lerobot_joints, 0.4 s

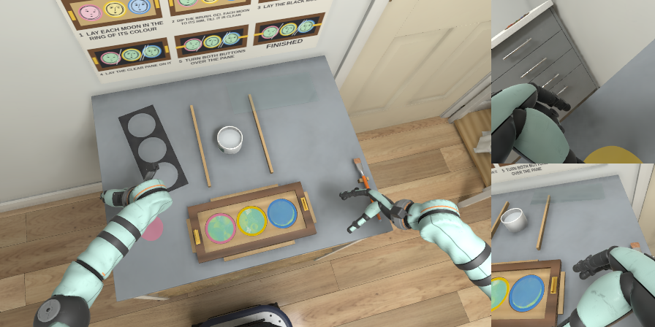R joints -2 67 1 123 96 -66 86, 397 -286 143, -5 77 -63, 88 -27 -39, 81, tips 13 -10 103, 18 89 104, 3 90 105. L joints 60 33 -65 68 63 -114 173, 597 249 14, 26 3 -97, -15 -99 -7, 61, tips 13 11 103, 13 -89 104, 5 -37 62. Torso joints 267. Base. Camera 270 50 980, 33 -14 -93, -24 -97 6
{"right_j1.pos": -1.9, "right_j2.pos": 66.9, "right_j3.pos": 1.3, "right_j4.pos": 123.0, "right_j5.pos": 95.8, "right_j6.pos": -65.7, "right_j7.pos": 86.1, "right_grip.pos": 100, "right_thumb_x.pos": 12.7, "right_thumb_y.pos": -10.5, "right_thumb_z.pos": 103.3, "right_index_x.pos": 17.8, "right_index_y.pos": 89.1, "right_index_z.pos": 104.2, "right_middle_x.pos": 3.4, "right_middle_y.pos": 89.7, "right_middle_z.pos": 105.2, "left_j1.pos": 60.4, "left_j2.pos": 32.7, "left_j3.pos": -64.9, "left_j4.pos": 68.3, "left_j5.pos": 63.2, "left_j6.pos": -114.2, "left_j7.pos": 172.6, "left_grip.pos": 76, "left_thumb_x.pos": 13.1, "left_thumb_y.pos": 10.6, "left_thumb_z.pos": 102.9, "left_index_x.pos": 12.8, "left_index_y.pos": -89.0, "left_index_z.pos": 103.7, "left_middle_x.pos": 5.1, "left_middle_y.pos": -36.9, "left_middle_z.pos": 62.0, "t1.pos": 267.2, "forward.pos": 0.0, "left.pos": 0.0, "turn_left.pos": 0.0}

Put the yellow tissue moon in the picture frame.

{"right_j1.pos": -1.7, "right_j2.pos": 66.9, "right_j3.pos": 1.1, "right_j4.pos": 122.9, "right_j5.pos": 95.7, "right_j6.pos": -65.8, "right_j7.pos": 86.2, "right_grip.pos": 100, "right_thumb_x.pos": 12.6, "right_thumb_y.pos": -10.3, "right_thumb_z.pos": 103.3, "right_index_x.pos": 17.8, "right_index_y.pos": 89.0, "right_index_z.pos": 104.3, "right_middle_x.pos": 3.4, "right_middle_y.pos": 89.6, "right_middle_z.pos": 105.3, "left_j1.pos": 58.5, "left_j2.pos": 36.3, "left_j3.pos": -64.6, "left_j4.pos": 70.5, "left_j5.pos": 61.7, "left_j6.pos": -111.6, "left_j7.pos": 170.6, "left_grip.pos": 75, "left_thumb_x.pos": 13.0, "left_thumb_y.pos": 10.6, "left_thumb_z.pos": 102.8, "left_index_x.pos": 13.1, "left_index_y.pos": -89.1, "left_index_z.pos": 103.4, "left_middle_x.pos": 5.1, "left_middle_y.pos": -36.9, "left_middle_z.pos": 62.1, "t1.pos": 267.8, "forward.pos": -0.1, "left.pos": 0.0, "turn_left.pos": 0.0}
